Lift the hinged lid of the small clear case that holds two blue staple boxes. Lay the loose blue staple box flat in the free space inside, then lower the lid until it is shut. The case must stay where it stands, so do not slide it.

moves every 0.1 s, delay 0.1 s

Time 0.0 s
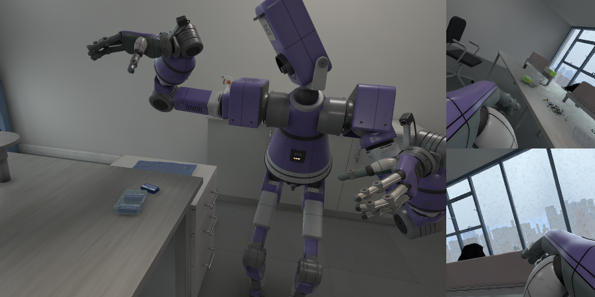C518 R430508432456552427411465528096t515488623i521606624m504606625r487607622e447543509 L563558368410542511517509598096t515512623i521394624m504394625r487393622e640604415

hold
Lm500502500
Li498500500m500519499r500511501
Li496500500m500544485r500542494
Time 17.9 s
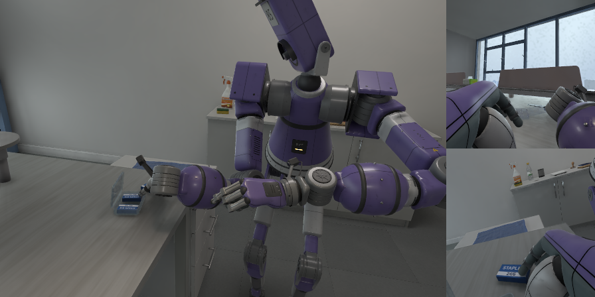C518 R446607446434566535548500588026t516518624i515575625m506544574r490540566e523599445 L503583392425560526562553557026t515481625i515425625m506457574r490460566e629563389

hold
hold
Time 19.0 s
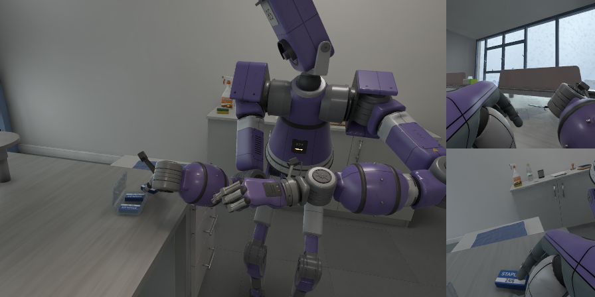C518 R447604448435567535548500588012t516528623i516566624m506544572r490540564e524599445 L503583392425560526562553557026t515481625i515425625m506457574r490460566e629563389

R502504519498500497500e502508511
R502508514499500498500e501508512
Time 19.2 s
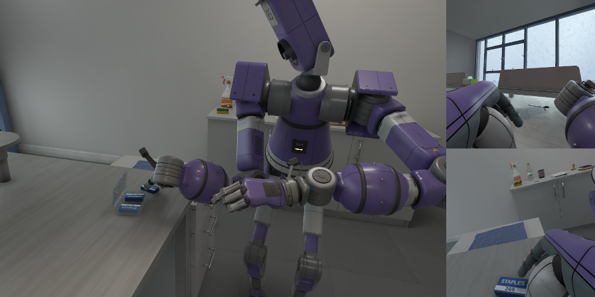C518 R447604452436569534548500588021t515522624i515572625m506544574r490540566e525600446 L503583392425560526562553557026t515481625i515425625m506457574r490460566e629563389

R501511508e500507510
R500512502e500504507
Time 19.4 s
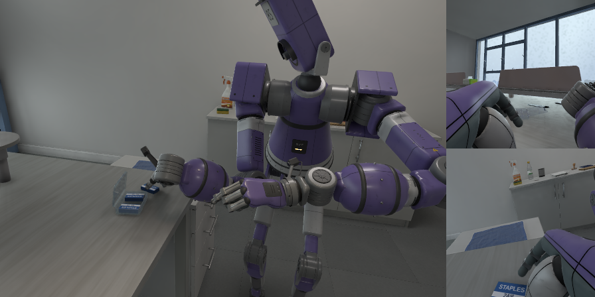C518 R448606455438571533547500588022t515521624i515573625m506544574r490540566e525602449 L503583392425560526562553557026t515481625i515425625m506457574r490460566e629563389

R499510499
R499506500
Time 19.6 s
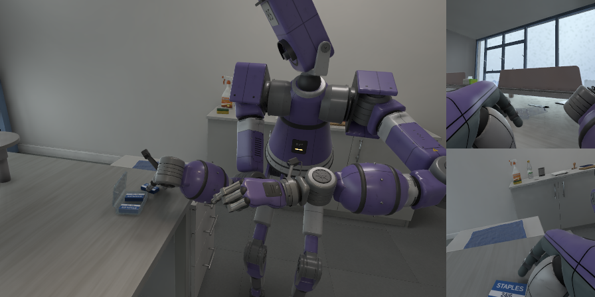C518 R448608455438571533547500588022t515521624i515573625m506544574r490540566e525603450 L503583392425560526562553557026t515481625i515425625m506457574r490460566e629563389

R500503500
R500501500
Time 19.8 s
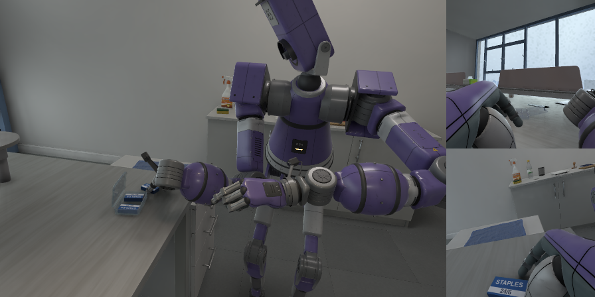C518 R447610455438571534547500588022t515521624i515573625m506544574r490540566e525603451 L503583392425560526562553557026t515481625i515425625m506457574r490460566e629563389

hold
Rt500503500i500498500
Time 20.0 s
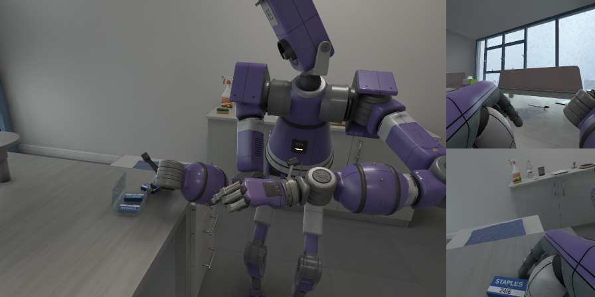C518 R448610455438571533547500588022t515521624i515573625m506544574r490540566e525603451 L503583392425560526562553557026t515481625i515425625m506457574r490460566e629563389

Rt500509500i500492500
R499500499t500512500i500488500
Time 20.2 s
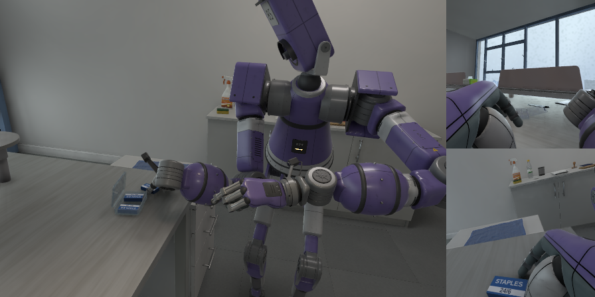C518 R448610455438571533547500588021t515522624i515573625m506544574r490540566e525603451 L503583392425560526562553557026t515481625i515425625m506457574r490460566e629563389

Rt500505500i500493500
R500500500t500503499i500496499r500500499
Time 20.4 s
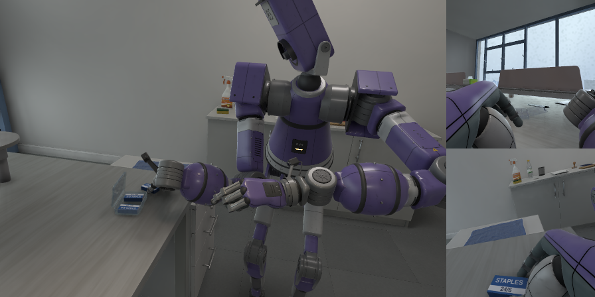C518 R447610455438571533547500588015t515526624i515569626m507544574r490540566e525603451 L503583392425560526562553557026t515481625i515425625m506457574r490460566e629563389

Rt500508497i501492497m500500497r500500497
Rt501511497i502490497
Rt501511497i502491497m500500497r500500497
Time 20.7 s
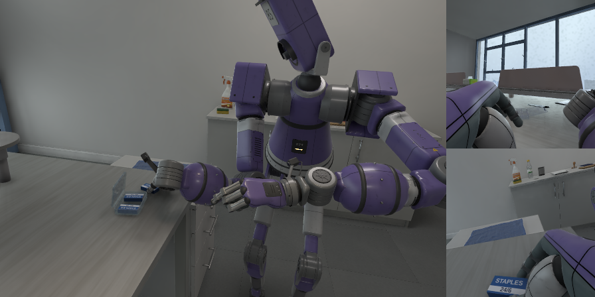C518 R447610455438571534548500588013t515527624i515566625m507544573r490540565e525603451 L503583392425560526562553557026t515481625i515425625m506457574r490460566e629563389

Rt501512497i502489497m500500497r500500497
Ri501489497m500500497
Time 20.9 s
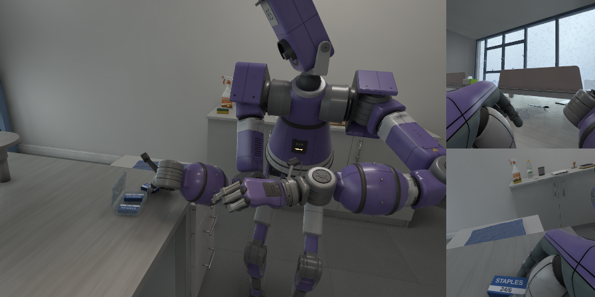C518 R447610455438571533547500588012t515528624i516566625m507544571r490540563e525603451 L503583392425560526562553557026t515481625i515425625m506457574r490460566e629563389

Rm500500497r500500497
hold
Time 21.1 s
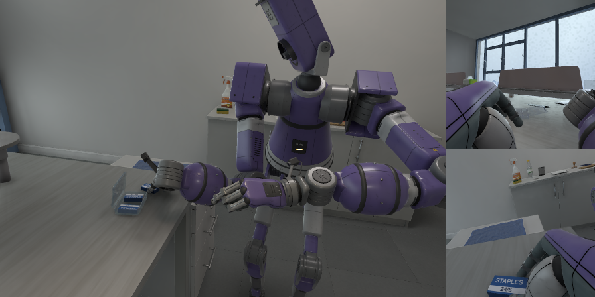C518 R447610455438571533547500588012t515528624i516566625m507544569r490540561e525603451 L503583392425560526562553557026t515481625i515425625m506457574r490460566e629563389

R500497500m500500497r500501497
R500493499500499499500
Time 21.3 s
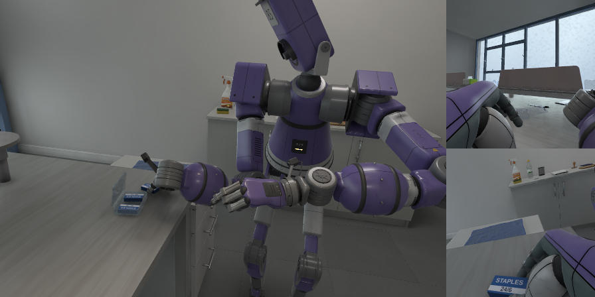C518 R447610455438571534547500588012t515528624i515566625m507544567r490540560e525603451 L503583392425560526562553557026t515481625i515425625m506457574r490460566e629563389

R499487497500497498500
R499483495499494497500m500501497r500501498
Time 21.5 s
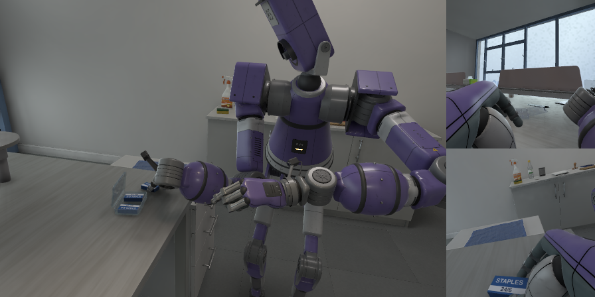C518 R447608455438571533547500589012t515528624i515566625m507544566r490541558e525603450 L503583392425560526562553557026t515481625i515425625m506457574r490460566e629563389

R497480490499490495500
R496480486499488494500
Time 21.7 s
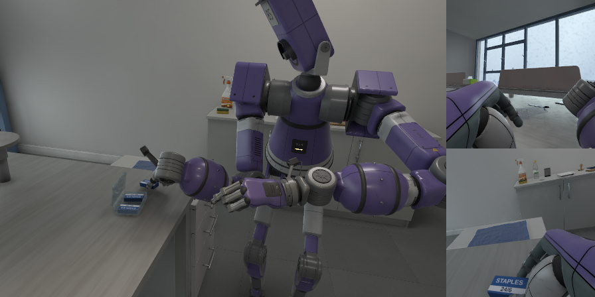C518 R447604453438573529542499591012t515528624i515566625m507544564r490542557e525602449 L503583392425560526562553557026t515481625i515425625m506457574r490460566e629563389

R494483482498486493500e492495492
R493487479498485492500e491495493
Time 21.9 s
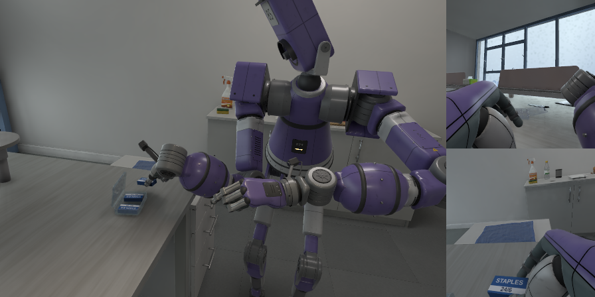C518 R446600450440577522533498594012t515528624i515566625m507545563r490542556e524601447 L503583392425560526562553557026t515481625i515425625m506457574r490460566e629563389

R492493477498485492500e490495493
R491497476498485492500e490495494
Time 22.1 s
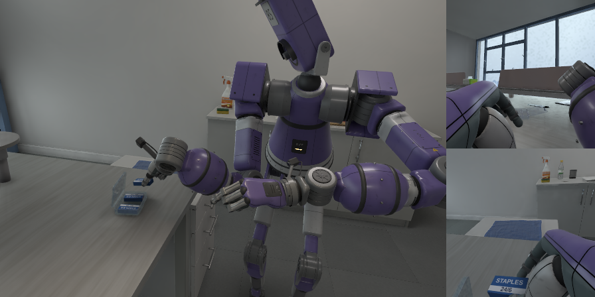C518 R444598445443581514521498598012t515528624i515566625m507545563r490542556e522600446 L503583392425560526562553557026t515481625i515425625m506457574r490460566e629563389

R490502478498486493500e490498497
R489505479498487493500e489498499
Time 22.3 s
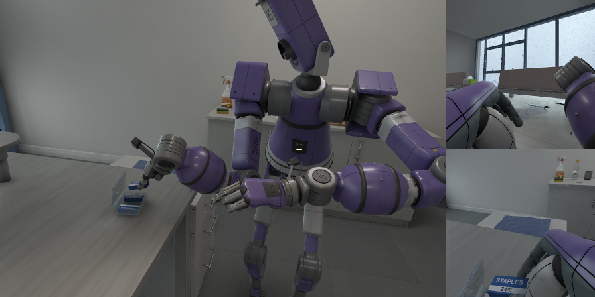C518 R443598439446584507511499599012t515528624i515566625m507545563r490542556e520599444 L503583392425560526562553557026t515481625i515425625m506457574r490460566e629563389

R492506486499490495500e491500501
R495504491499494497500e495500501
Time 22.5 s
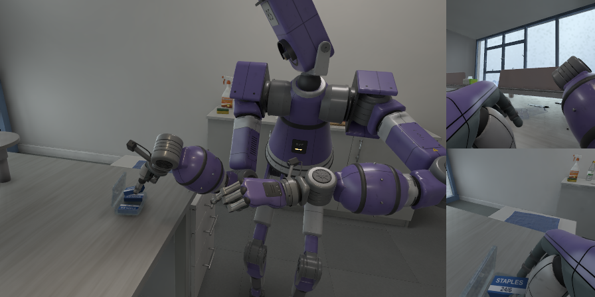C518 R440599435450587502502499600012t515528624i515566625m507545563r490542556e517598444 L503583392425560526562553557026t515481625i515425625m506457574r490460566e629563389

R498503496499497499500
hold
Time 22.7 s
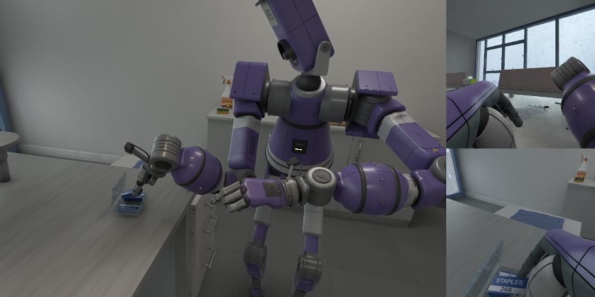C518 R440600433451587499499500600012t515528624i515566625m507545563r490542556e516598444 L503583392425560526562553557026t515481625i515425625m506457574r490460566e629563389

R500500500
hold
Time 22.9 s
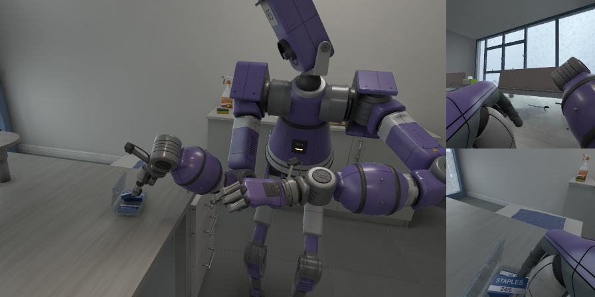C518 R440600433451587499498500600012t515528624i515566625m507545563r490542556e516598444 L503583392425560526562553557026t515481625i515425625m506457574r490460566e629563389

hold
R500501500
R499502499501501500500
